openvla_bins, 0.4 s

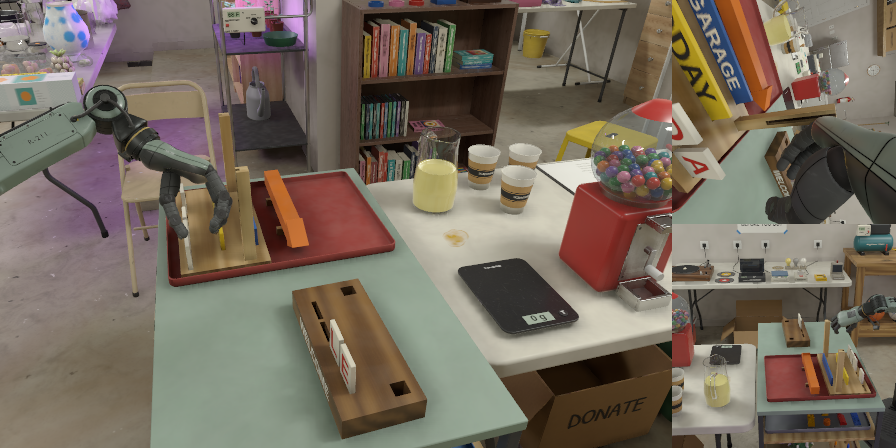R -252 5 961, 19 98 -10, 95 -16 25, 37, tips 20 28 149, 28 84 150, 6 84 150, -16 85 145. Base. Camera 650, 1 -85 -52

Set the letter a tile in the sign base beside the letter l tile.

98 123 172 130 129 130 83 128 128 128 128 128 128 128 128 128 128 128 128 128 128 128
